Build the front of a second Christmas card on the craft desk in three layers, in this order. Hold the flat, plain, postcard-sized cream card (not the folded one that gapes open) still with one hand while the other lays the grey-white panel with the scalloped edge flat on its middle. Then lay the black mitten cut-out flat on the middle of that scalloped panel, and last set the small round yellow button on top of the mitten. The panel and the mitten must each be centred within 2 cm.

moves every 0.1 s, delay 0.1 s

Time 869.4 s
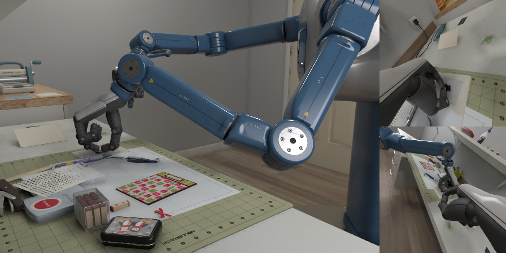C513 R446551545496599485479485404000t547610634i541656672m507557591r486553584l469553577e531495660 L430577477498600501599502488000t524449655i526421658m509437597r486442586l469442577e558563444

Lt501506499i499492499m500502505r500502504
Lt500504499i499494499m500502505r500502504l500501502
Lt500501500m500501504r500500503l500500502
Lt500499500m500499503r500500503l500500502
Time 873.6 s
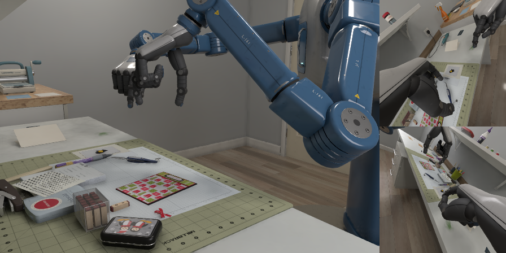C513 R446551545496599485479485404000t547610634i541656672m507557591r486553584l469553577e531495660 L476537466498600501599502488057t522488677i521380678m509438605r486443593l470445584e576549414

done
